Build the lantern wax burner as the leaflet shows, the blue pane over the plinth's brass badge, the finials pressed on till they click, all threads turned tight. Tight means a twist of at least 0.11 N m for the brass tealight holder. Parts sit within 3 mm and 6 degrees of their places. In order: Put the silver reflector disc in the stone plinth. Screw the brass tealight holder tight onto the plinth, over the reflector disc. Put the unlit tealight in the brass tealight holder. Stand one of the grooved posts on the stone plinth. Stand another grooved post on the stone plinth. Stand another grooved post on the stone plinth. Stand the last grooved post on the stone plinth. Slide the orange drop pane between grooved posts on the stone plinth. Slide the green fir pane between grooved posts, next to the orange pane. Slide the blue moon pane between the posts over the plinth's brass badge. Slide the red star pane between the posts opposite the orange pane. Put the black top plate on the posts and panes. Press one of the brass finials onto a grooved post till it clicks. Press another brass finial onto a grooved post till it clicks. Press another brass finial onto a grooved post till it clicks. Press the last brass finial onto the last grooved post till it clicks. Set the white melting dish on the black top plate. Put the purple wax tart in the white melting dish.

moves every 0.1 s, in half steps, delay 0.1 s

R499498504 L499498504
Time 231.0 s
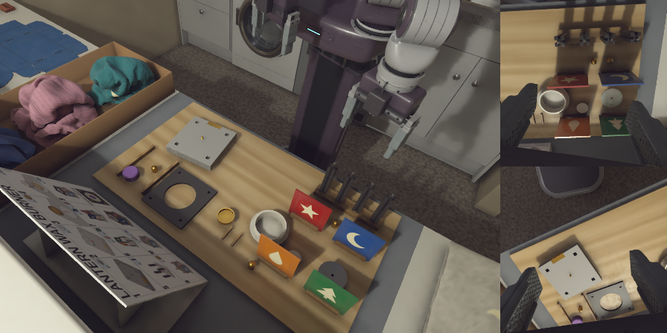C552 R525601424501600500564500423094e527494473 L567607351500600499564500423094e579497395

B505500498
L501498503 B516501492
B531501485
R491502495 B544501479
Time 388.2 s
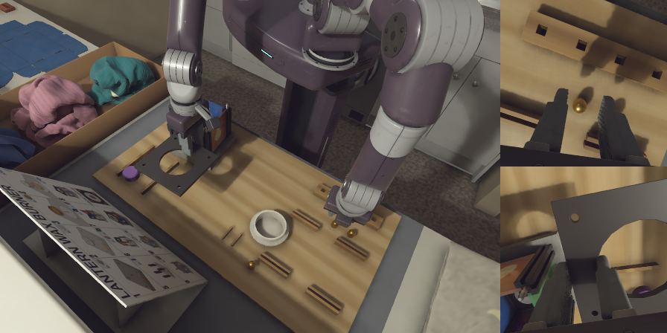C552 R477647380500600499444500417028e487535420 L570669343516594531589500455034e561546336

R511452559
R513468569502496501500
R519478590502494501500
R523484613500492500500
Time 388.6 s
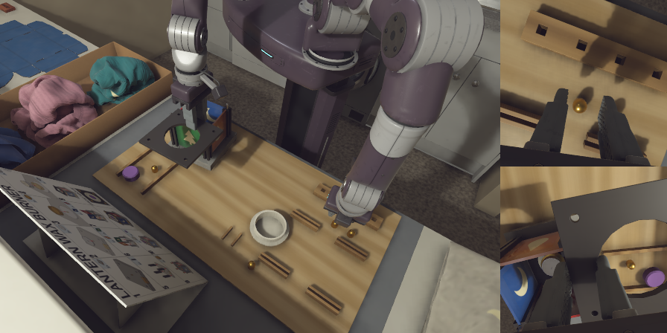C552 R479639391500600500447500415028e488522428 L570669343516594531589500455034e561546336

R525488626500492500500e504454542
R524494623503494499500
R520504597503496499500
R514514567 L499500502
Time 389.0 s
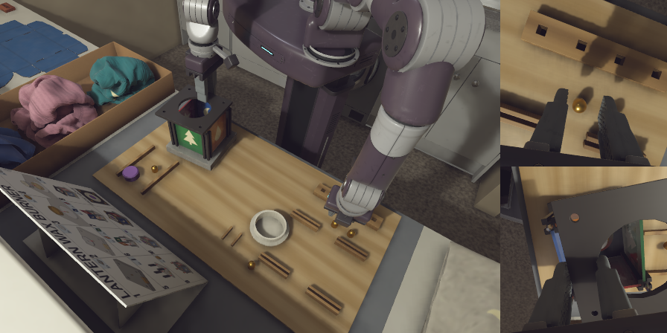C552 R484637418500600500451500413028e490513437 L570669343516594531589500455034e561546336

R508516537500498500500
R502514518
R500506506
hold
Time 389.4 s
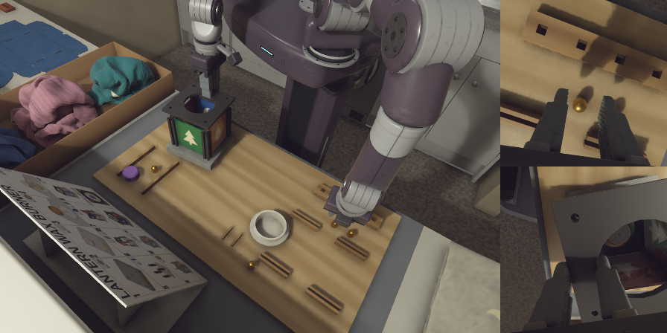C552 R485640424501600500453501412028e489514438 L570669343516594531589500455034e560546336

R501498503
R501498503497500501500
hold
hold
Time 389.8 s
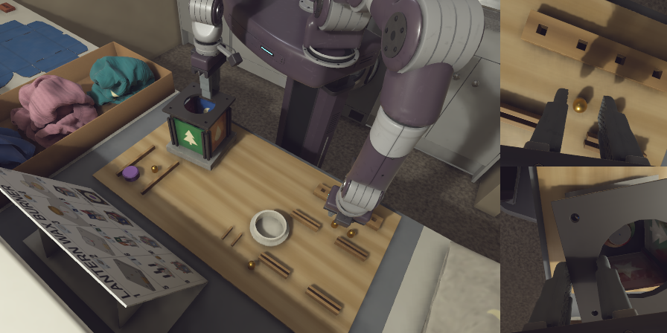C552 R486640424500600500453500412028e489514438 L570669343516594531589500455034e560546336

hold
R499500504
R497506503
R495508502498502499500
R496506501
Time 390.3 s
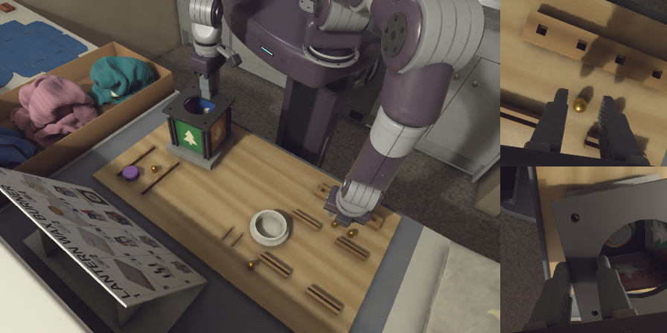C552 R485641424500600500452500412028e488515437 L570669343516594531589500455034e560546336

R499506502
R501506503
R501506504
R499506502
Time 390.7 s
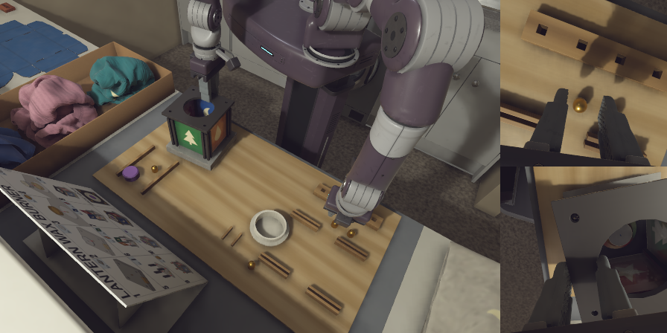C552 R485644424501600500452500412028e488517437 L570669343516594531589500455034e560546336

R499508502
R501508503
R501508503
R499506502
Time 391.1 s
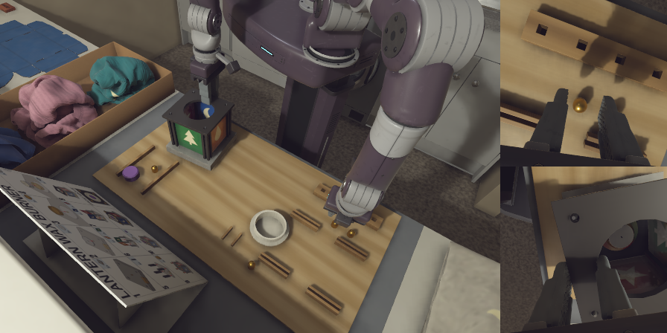C552 R485646424501600500452500412028e488519436 L570669343516594531589500455034e560546336

R499504502
R501504503
R499496502
hold
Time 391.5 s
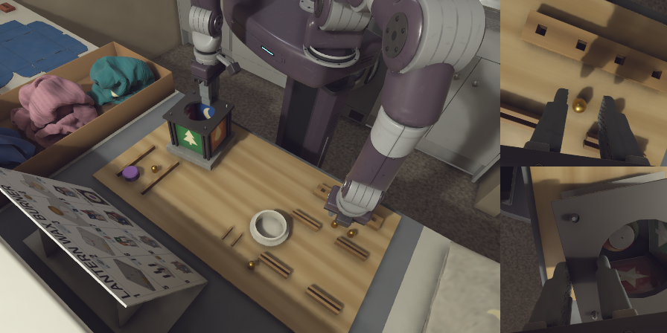C552 R485647424500600500452500412028e487520435 L570669343516594531589500455034e560546336

hold
hold
hold
hold
R501500503500500500514 L499512502
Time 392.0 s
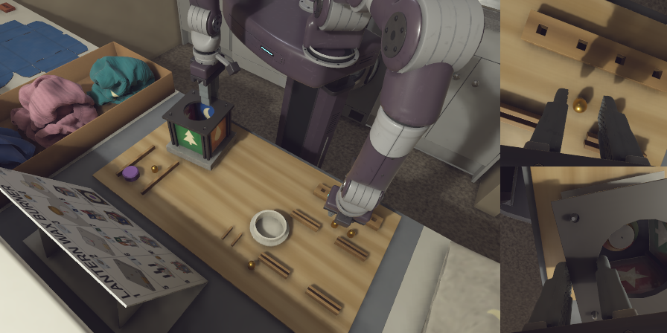C552 R485647424501600500452500412028e487520436 L570669343516594531589500455034e560546336

L497528501
L497534501
R499496502 L499530502
R499480502 L501522503
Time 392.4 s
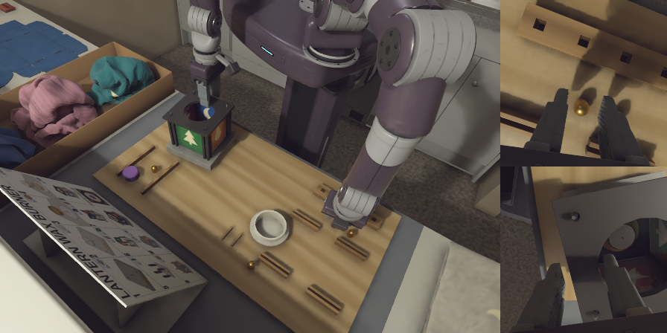C552 R485647424501600500452500412042e487520436 L570674343516594531589500455034e560551335

R498462506 L501512503
R483462517 L501506503
R461470531500502500500 L499502502498500499474
R432476548500504500500
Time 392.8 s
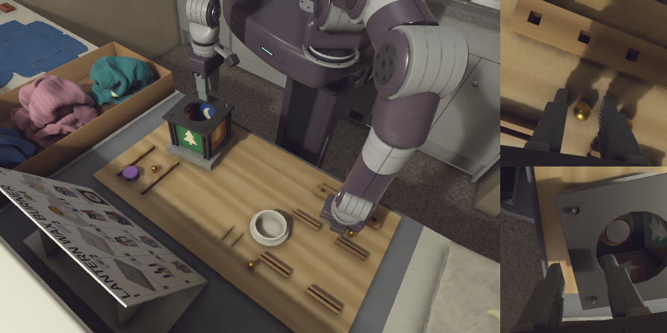C552 R483641425501600500452500412042e487515439 L570678343516594531589500455034e560555334

R409478563501506503500
R400480570501506503500
R398482572502506501500
R398484572502508501500
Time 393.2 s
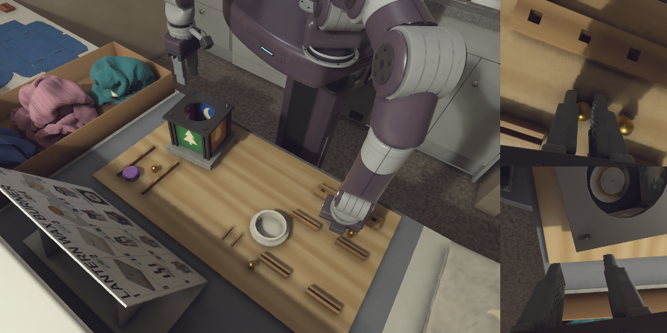C552 R466636436500600499449499414042e475510450 L570678343516594530589499455017e560555334

R399488574501508503500 L502496501
R399488574503508503500 L502490501
R397490573503508503500 L499482504
R397492573504506501500 L488476509
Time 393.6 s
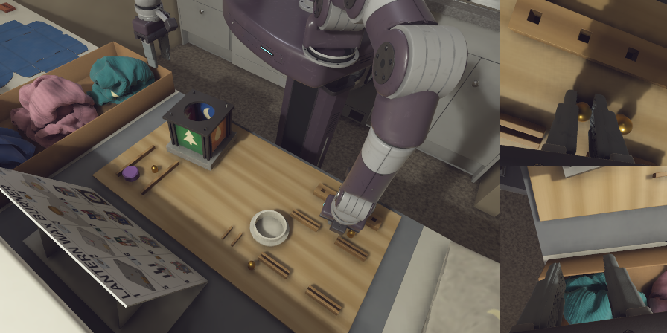C552 R444633451501600499444499417042e463509464 L570677343516594530589499455017e560555334

R400496572504506501500 L473470516
R409502565 L445460533
R425508554501504503500 L420450550
R454508534 L407446558
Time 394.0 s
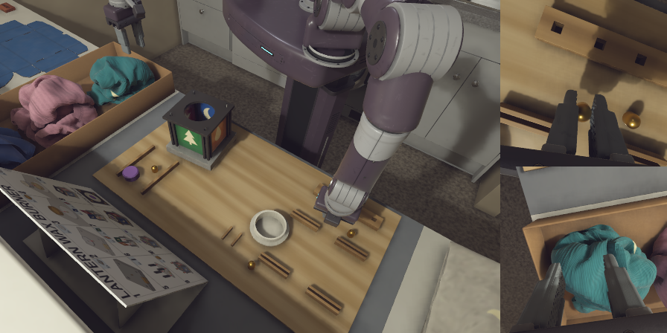C552 R423632464501600500441500419042e454513474 L564671346516594530589499455017e554548336

R481506519 L404448565
L407452570
L410452572
L410452572
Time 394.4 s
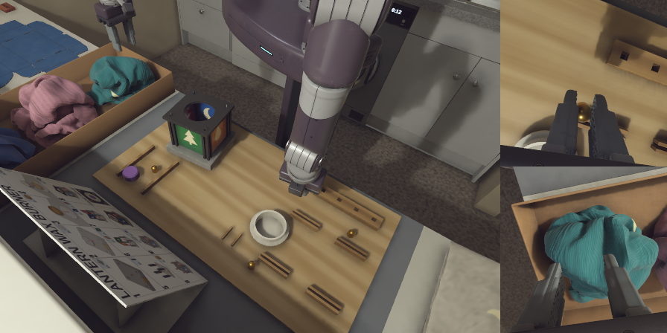C552 R417634469500600500440500420042e450515477 L543660359517594529589498455017e534537344

L410454574
L411456576
L410456578
L411456581
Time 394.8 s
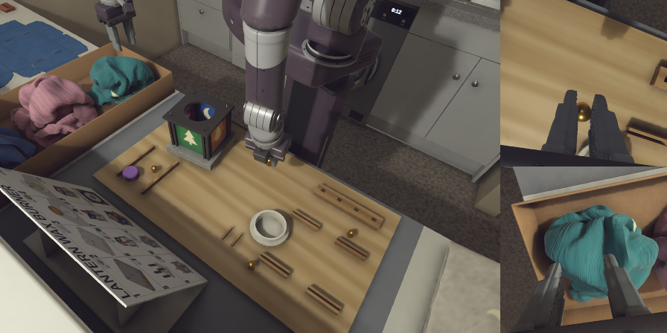C552 R417634469500600500440500420042e450515477 L523651375517594529589498455017e515527360

L414458584
L416460585
L414460584
Re491496497 L415462588e490486545
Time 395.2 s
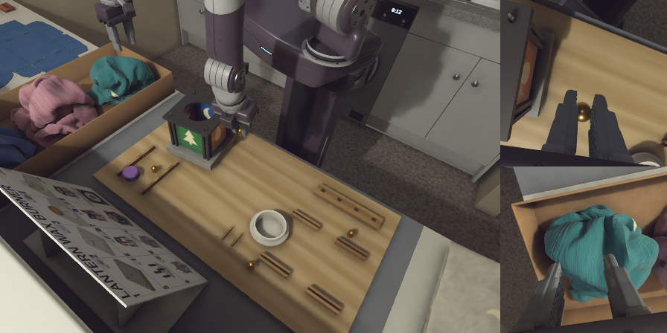C552 R417634469500600500440500420042e450515477 L504642393516594529589499455017e505519381

L418466592502500501500
L421472595
L422476597
L431486592
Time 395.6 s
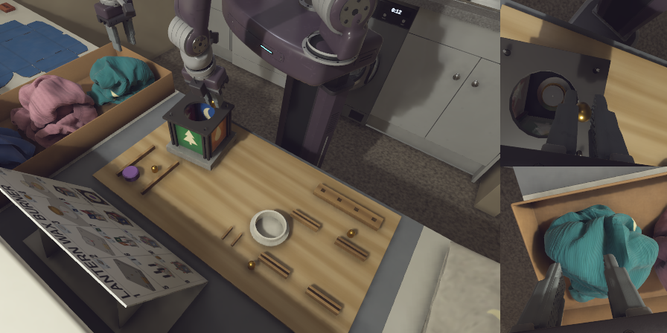C552 R417634469500600500440500420042e449514477 L486635412517594529589498454017e500516399

R503498499 L444498580
L460512558
L474522537
L489522519
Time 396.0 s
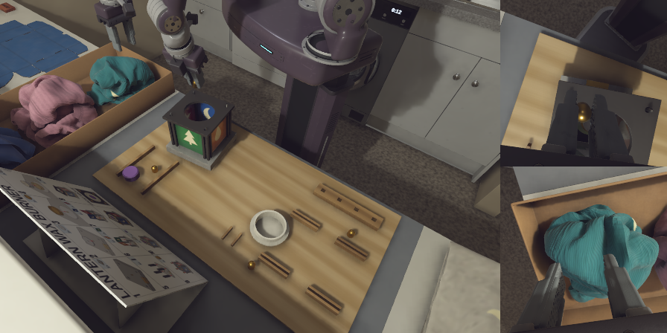C552 R417634469500600500440500420042e449514476 L474634429517594530589499454017e496519411

L497516508
L499508502
L503502499
hold
